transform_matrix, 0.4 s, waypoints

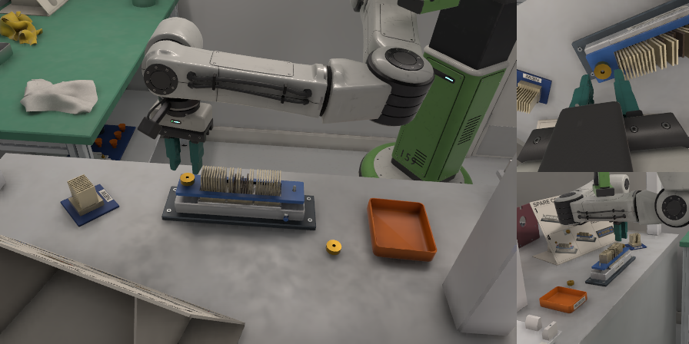R 822 81 113, 0 0 -100, -71 70 0, 32. Base. Camera 1037 653 608, -42 -64 -65, -85 52 4
matrix: -0.703 -0.711 -0.002 0.822 -0.711 0.703 0.002 0.081 0.000 0.003 -1.000 0.113; gripper: 0.032
base: 0.000 0.000 0.000

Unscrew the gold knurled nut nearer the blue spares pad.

matrix: -0.999 0.049 0.000 0.822 0.049 0.999 0.003 0.081 0.000 0.003 -1.000 0.108
